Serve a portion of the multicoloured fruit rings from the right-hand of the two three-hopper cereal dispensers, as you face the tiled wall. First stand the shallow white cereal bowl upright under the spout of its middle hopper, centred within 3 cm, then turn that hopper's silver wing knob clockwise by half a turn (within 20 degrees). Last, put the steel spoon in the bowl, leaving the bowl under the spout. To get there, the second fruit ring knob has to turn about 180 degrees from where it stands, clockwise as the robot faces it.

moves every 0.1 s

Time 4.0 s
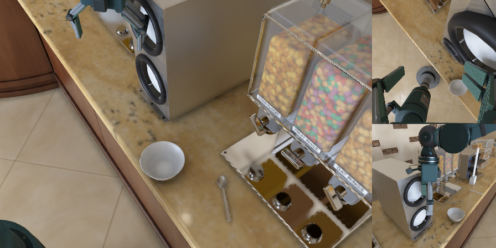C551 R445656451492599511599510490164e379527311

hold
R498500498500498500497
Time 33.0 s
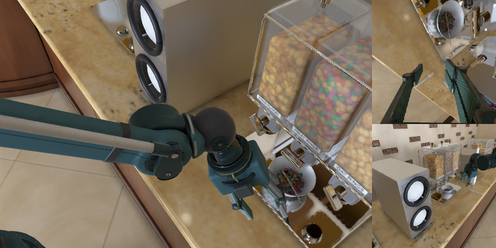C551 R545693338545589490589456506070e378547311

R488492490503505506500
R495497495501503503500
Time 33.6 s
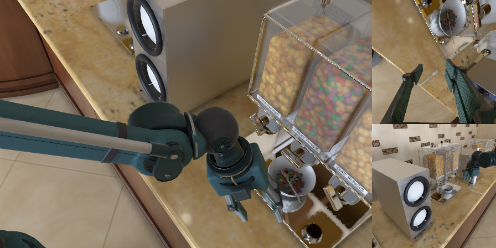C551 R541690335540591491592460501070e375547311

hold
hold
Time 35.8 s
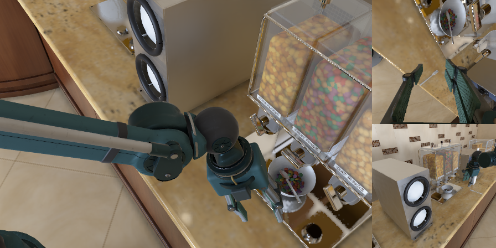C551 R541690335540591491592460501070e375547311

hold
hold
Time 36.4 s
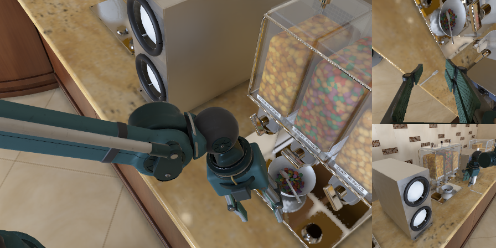C551 R541690335540591491592460501070e375547311

hold
hold
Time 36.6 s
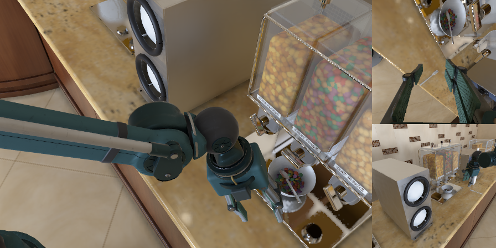C551 R541690335540591491592460501070e375547311

hold
hold
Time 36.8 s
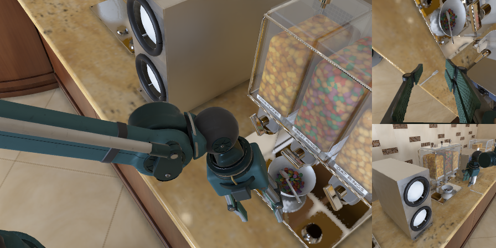C551 R541690335540591491592460501070e375547311

hold
hold
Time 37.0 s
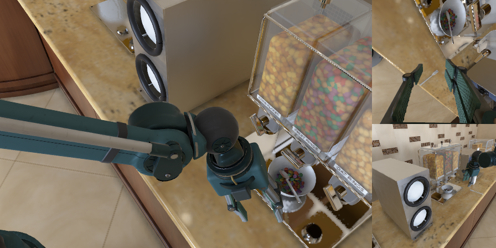C551 R541690335540591491592460501070e375547311

done
